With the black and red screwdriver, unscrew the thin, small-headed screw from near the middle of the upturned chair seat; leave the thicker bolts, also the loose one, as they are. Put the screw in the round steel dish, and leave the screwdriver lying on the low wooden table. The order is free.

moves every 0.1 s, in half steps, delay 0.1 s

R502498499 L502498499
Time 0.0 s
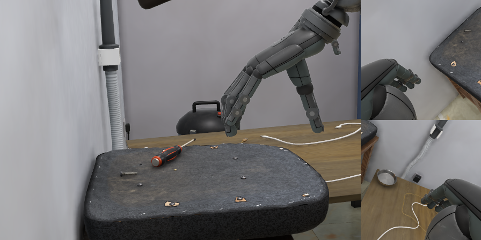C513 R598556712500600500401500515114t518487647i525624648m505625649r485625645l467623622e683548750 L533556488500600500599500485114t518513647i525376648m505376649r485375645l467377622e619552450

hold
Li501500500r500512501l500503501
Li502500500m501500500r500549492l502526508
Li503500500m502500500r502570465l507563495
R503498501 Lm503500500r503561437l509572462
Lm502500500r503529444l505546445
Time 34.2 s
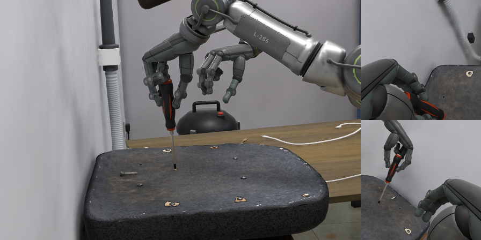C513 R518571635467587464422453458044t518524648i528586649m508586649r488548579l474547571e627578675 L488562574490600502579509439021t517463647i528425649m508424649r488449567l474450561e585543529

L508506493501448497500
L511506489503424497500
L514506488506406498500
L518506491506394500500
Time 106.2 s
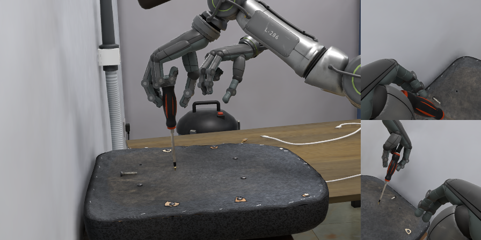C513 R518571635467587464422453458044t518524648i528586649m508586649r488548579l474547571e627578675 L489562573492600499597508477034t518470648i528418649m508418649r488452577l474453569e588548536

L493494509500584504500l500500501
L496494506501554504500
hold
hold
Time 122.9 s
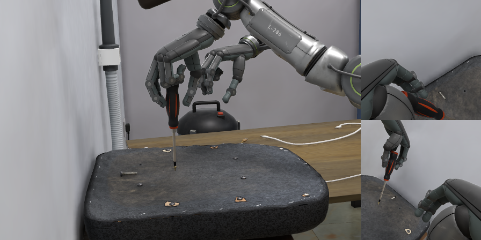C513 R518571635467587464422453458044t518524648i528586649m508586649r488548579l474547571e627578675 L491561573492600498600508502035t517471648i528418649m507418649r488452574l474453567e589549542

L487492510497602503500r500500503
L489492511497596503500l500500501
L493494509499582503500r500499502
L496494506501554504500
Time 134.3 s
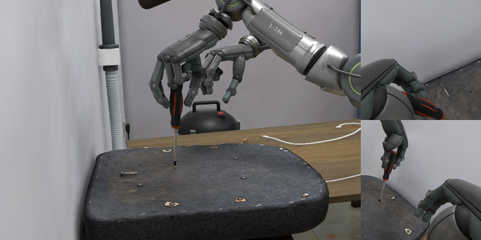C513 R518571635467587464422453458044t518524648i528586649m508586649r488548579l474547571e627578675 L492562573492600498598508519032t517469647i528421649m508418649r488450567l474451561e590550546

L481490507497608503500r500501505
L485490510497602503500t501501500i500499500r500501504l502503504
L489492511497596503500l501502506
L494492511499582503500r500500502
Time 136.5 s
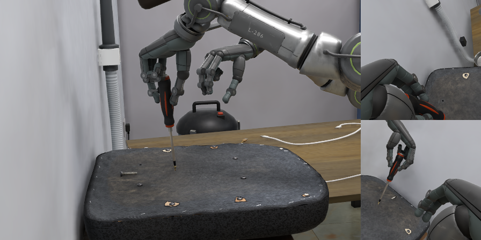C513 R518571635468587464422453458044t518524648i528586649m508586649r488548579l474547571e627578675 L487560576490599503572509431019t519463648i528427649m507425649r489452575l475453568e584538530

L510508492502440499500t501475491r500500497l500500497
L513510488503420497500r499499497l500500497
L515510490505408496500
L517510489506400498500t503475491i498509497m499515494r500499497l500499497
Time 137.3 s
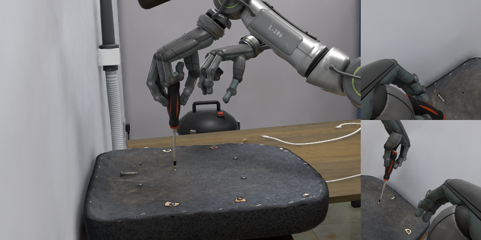C513 R518571635467587464422453458044t518524648i528586649m508586649r488548579l474547571e627578675 L491561572491600500599509514019t517463647i529429648m508425649r489451568l475452561e589550542

L530510510503394501500
L523508510500418500500t505474491r500498499l500499500
L516508509498440501500
L512508508499452498500
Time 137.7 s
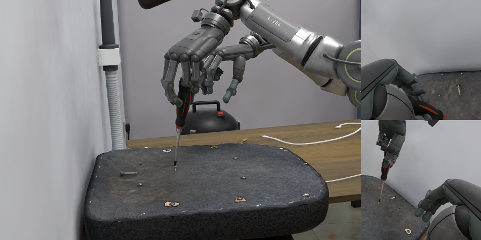C513 R518571635467587464422453458044t518524648i528586649m508586649r488548579l474547571e627578675 L496561574491600498571508570019t517463647i529429648m508425649r488450567l474451561e591543556

L510508509499456498500
L511508511500458500500
L511508506500462500500
L510508503
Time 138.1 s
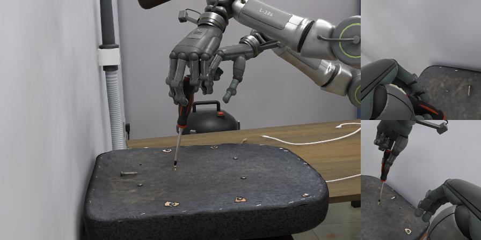C513 R518571635467587464422453458044t518524648i528586649m508586649r488548579l474547571e627578675 L497561575491599495550509586019t517463647i529429648m508425649r488449567l474450561e590531562

L508508499499488498500
hold
hold
hold
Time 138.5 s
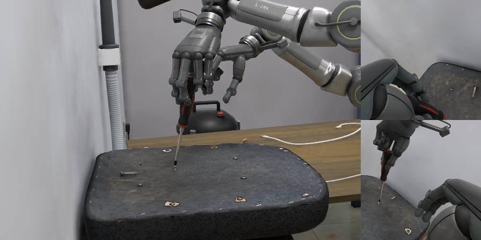C513 R518571635467587464422453458044t518524648i528586649m508586649r488548579l474547571e627578675 L498561576492599494540509591019t518463647i529429648m508425649r488449567l474450561e590524565

L501508493501514497500t503484496i498506499m499509497
L498508490501528497500t500497500i500501500m500502500
L497508486499538498500t500501500i500499500m500499500
L497508486499540498500
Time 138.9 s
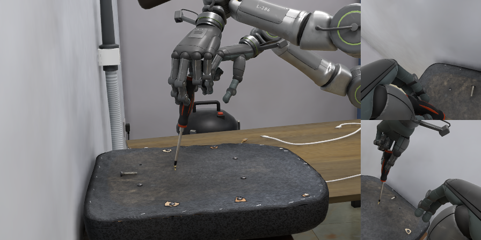C513 R518571635467587464422453458044t518524648i528586649m508586649r488548579l474547571e627578675 L497561576492599494546509588020t518464648i529428649m508424649r488449567l474450561e590529563

L497506486499540498500t500501500i500499500m500499500
L495502487499544498500t500501500i500499500m500499500
L489500489499562498500t500504500i500496500m500496500
L482496488497586497500t500506500i499493500m500495500r500501502l500500503
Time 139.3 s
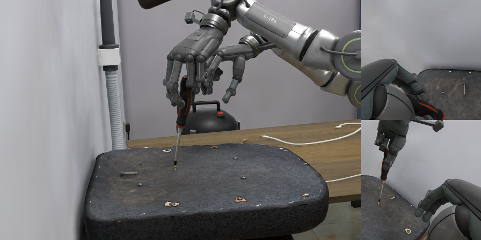C513 R518571635468587464422453458044t518524648i528586649m508586649r488548579l474547571e627578675 L496562574491600496566509574024t518466648i529426649m508423649r488449566l474450561e590541557

L477492490495606498500t500505500i499492500r500503507l501503506
L474490493493616499500t500502500i499496500r500502505l501504505
L476490499494616500500r500502508l501502505
L478488505496612501500l500499503
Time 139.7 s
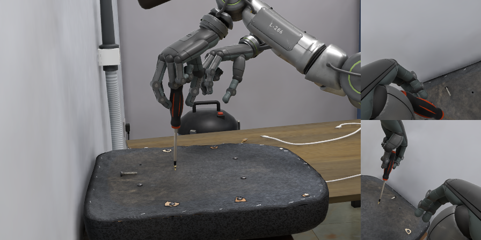C513 R518571635468587464422453458044t518524648i528586649m508586649r488548579l474547571e627578675 L492562573492600498596508526035t518471648i528418649m508418650r488451572l474453566e590549546

L481488507496608501500r500501505l500499503
L487490510499602503500
L490492513499596503500r500500502l501501502
L493494509500580504500
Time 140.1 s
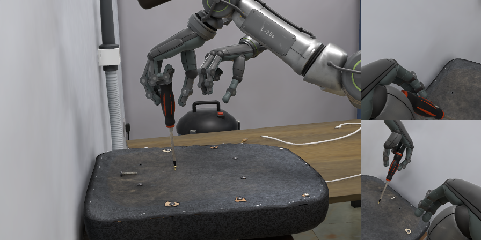C513 R518571635467587464422453458044t518524648i528586649m508586649r488548579l474547571e627578675 L488560574492600499592507461035t518471648i528418649m508418650r488452578l474452569e586546534

L496492506501550504500
hold
L503496501
hold
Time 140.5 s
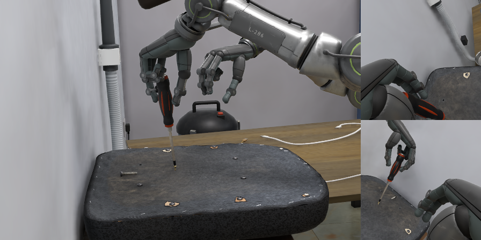C513 R518571635467587464422453458044t518524648i528586649m508586649r488548579l474547571e627578675 L487560576490599502572508431035t518471648i528419649m508418650r488452579l475453571e584538530

hold
Lt500498500i500502500m500504499
Lt500494500i500505500m500507499
Lt500491500i500508500m500510499
Lt500491500i500509500m500505500
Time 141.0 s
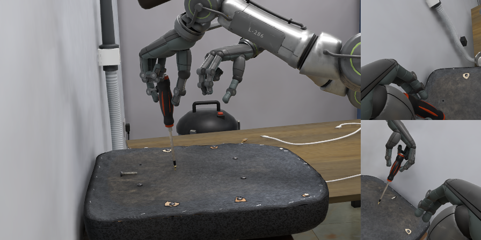C513 R518571635468587464422453458044t518524648i528586649m508586649r488548579l474547571e627578675 L487560576490599502572509431030t518469648i528420649m508421649r488452579l475453571e584538530

L504498499500502500500t500502500i500504500m500499500
Lt500497499i500501500m500503499
Lt501486496i499504498m499508497r500500498l500500499
Lt502477493i499507497m499511496r500500496l500500497
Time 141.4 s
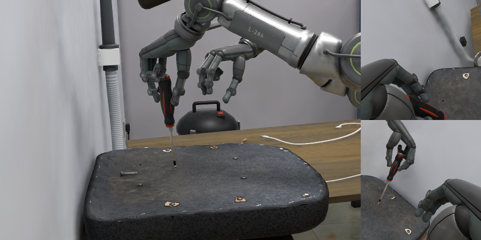C513 R518571635467587464422453458044t518524648i528586649m508586649r488548579l474547571e627578675 L487560576490599502572509431026t517468648i528426649m508423649r488452579l475453571e584538530

Lt502479494i499508497l501500497
L503500501500498500500r500500496l501499497
L504502499500486500500r500500497l501499497
L507506495502460499500r500500497
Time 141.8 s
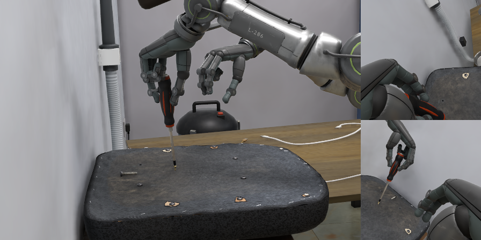C513 R518571635468587464422453458044t518524648i528586649m508586649r488548579l474547571e627578675 L487560576490599502572509431022t518465648i529426649m507424649r488452575l475453567e584538530

L511508491504434499500t502480494i498509497m500511496r500500497l500500497
L513508490504416499500t503478493i498510497m500512496r500499497
L517508489506404498500t505475492i498511497m500513495r500499497l500499497
L520508490506398498500t507474492i498511497m499514495r500499497
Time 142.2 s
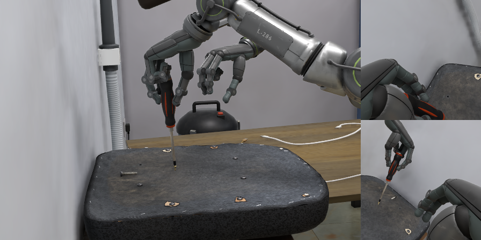C513 R518571635467587464422453458044t518524648i528586649m508586649r488548579l474547571e627578675 L488561574490600501590509457021t515464647i528427648m508424649r489452571l475452564e586546532

L525508492506390498500l500499498
L528508495506384498500r499499498l500499498
L530508501504380500500
L533508506503382501500
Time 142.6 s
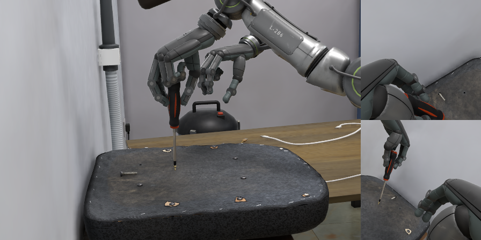C513 R518571635467587464422453458044t518524648i528586649m508586649r488548579l474547571e627578675 L492561573491600500598509519020t514464647i529427648m507424649r489451568l474451561e590550543

L530508510501400502500t509474491r500498499
L522508511500424500500
L515508509500444500500
L510508509499454498500
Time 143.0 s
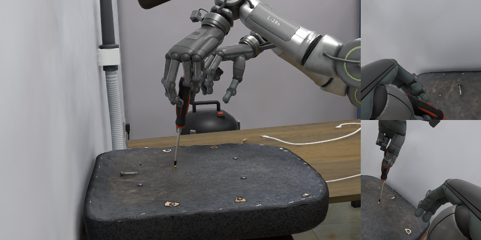C513 R518571635467587464422453458044t518524648i528586649m508586649r488548579l474547571e627578675 L496561574491600497569509572020t515464648i529427649m507424649r488450567l474450560e591542556

L510508509499458498500i497512496
L511508511499458498500
L511508506500466500500
hold
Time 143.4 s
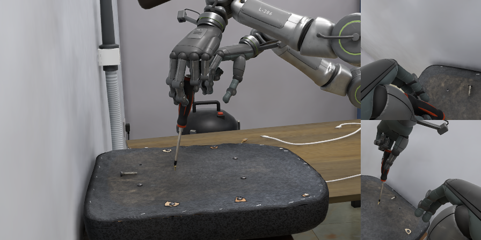C513 R518571635467587464422453458044t518524648i528586649m508586649r488548579l474547571e627578675 L497561576492600495548509587020t516464647i528427649m507424649r488449567l474450560e590530563

hold
hold
hold
L505508496499502498500t509476492
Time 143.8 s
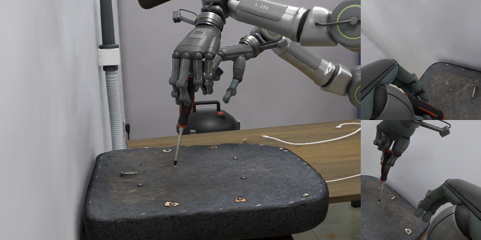C513 R518571635467587464422453458044t518524648i528586649m508586649r488548579l474547571e627578675 L498561576491599494540509591020t516464647i528427649m507424649r488449567l474450560e590524565

L502508495499514498500t504488497i499506498m500506498
L501506491499526498500t499500500i500500501m500500501
L499508487499536498500t499500500i500499500m500499500
L496506484499540498500t500501500
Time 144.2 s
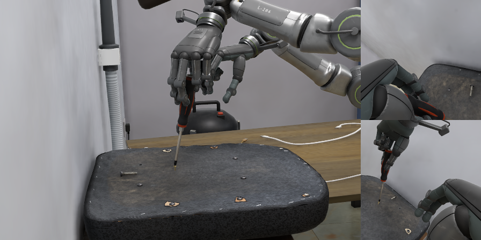C513 R518571635467587464422453458044t518524648i528586649m508586649r488548579l474547571e627578675 L497561576491599494549509587023t515465648i528426649m507424650r488449567l474450560e590529563

L496502484499542498500i500499499m500499499
L495498487499544498500t501501500i500499500m500498500
L489496489499562498500t501505500i500495500m500494500r500501501l500501501
L483494490497586499500t501505500i500493500m500495500r500500504l500502504
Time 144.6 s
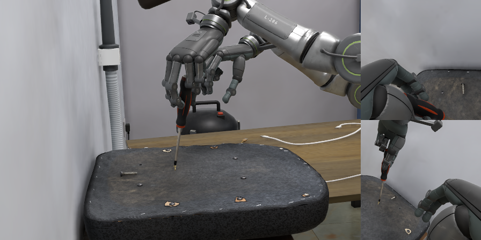C513 R518571635467587464422453458044t518524648i528586649m508586649r488548579l474547571e627578675 L496562574492600496570509571026t516467648i528424649m507422649r488449567l474450560e590541557

L477492490495606498500t501503500i500495500m500497500r500501504
L474490493495616498500t501501500r500502508l501502507
L474490500494616500500r500501505
L478490505496612501500r500499504l500500504
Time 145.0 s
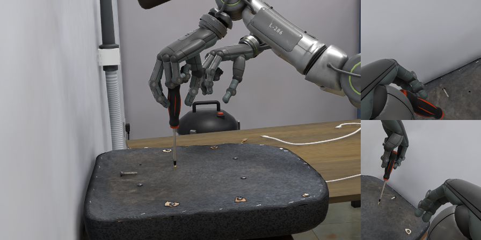C513 R518571635467587464422453458044t518524648i528586649m508586649r488548579l474547571e627578675 L492561573493600498598508517035t517471648i528418649m507418649r488451573l474453566e590549546

L484490509497606503500r500500503l500500502
L487490510499600503500l500500502
L489492511499596503500t501499500l501500502
L493494509499580503500r500501502
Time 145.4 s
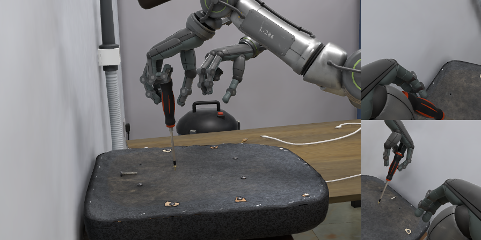C513 R518571635467587464422453458044t518524648i528586649m508586649r488548579l474547571e627578675 L488560575491600500589508455035t517471648i528418649m507418649r488451577l474453570e587546534

L496494506501550504500
L501496502
L503496501503506501500
hold
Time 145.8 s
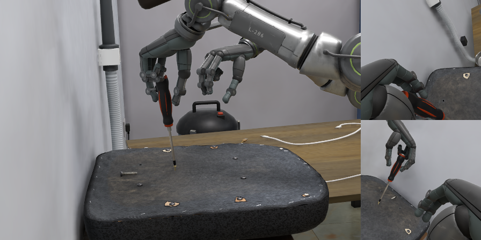C513 R518571635467587464422453458044t518524648i528586649m508586649r488548579l474547571e627578675 L487560576490599502572509431034t518470648i528418649m507418649r489452579l475453571e584538530

hold
Lt500498500i500502500m501503500
L504498499t500494500i500505500m501507500
Lt500491500i500509500m500510500
Lt500496500i500509500m500506500
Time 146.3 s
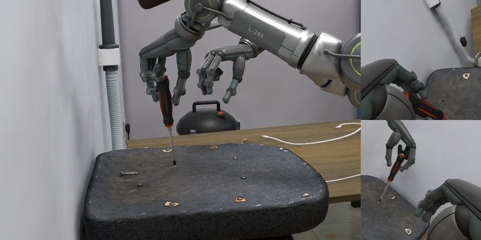C513 R518571635468587464422453458044t518524648i528586649m508586649r488548579l474547571e627578675 L487560576490599503572509431030t518468648i528420649m508421649r489452579l475453571e584538530

Lt500501500i500504500m500500499
Lt500497499m500504499
Lt501485496i499503498m499508497r500500498l500500498
Lt502476493i498508497m499513496r500500496l500500497
